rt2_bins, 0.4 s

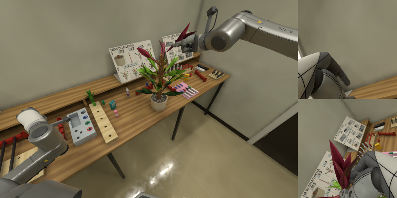R 740 23 523, 22 93 -31, 89 -32 -34, 0, tips 17 41 134, 18 62 135, 7 48 68, -11 47 60. L 353 638 261, 34 64 -68, -15 -68 -72, 14, tips 15 -29 134, 17 -72 135, 7 -47 80, -11 -44 71. Base. Camera 134 20 712, 71 16 -69, 22 -98 0

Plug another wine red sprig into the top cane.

0 166 118 87 138 132 128 254 128 128 128 128 128 128 128 128 128 128 128 128 128 128 128 128 128 128 220 128 128 128 128 128 128 128 128 128 128 128 128 128 128 128
